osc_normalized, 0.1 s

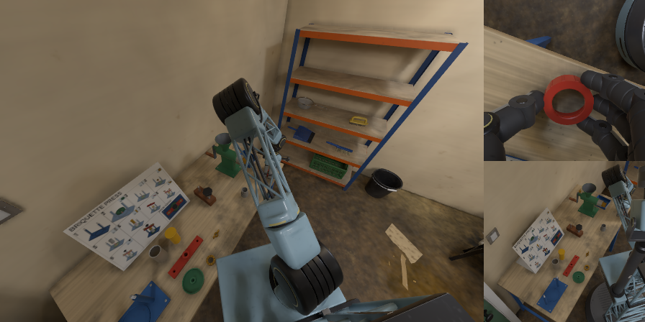R 653 -184 852, -2 0 -100, -88 48 2, 53, tips 0 -34 175, 30 27 178, 0 42 178, -30 27 178. Camera 18 183 1694, 67 -17 -72, -25 -97 0

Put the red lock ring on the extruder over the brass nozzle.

[-0.004, 0.006, 0.086, 0.050, -0.029, 0.041, 0.50, 0.000, 0.000, 0.000, 0.000, 0.000, 0.000, 0.000, 0.000, 0.000, 0.000, 0.000, 0.000]
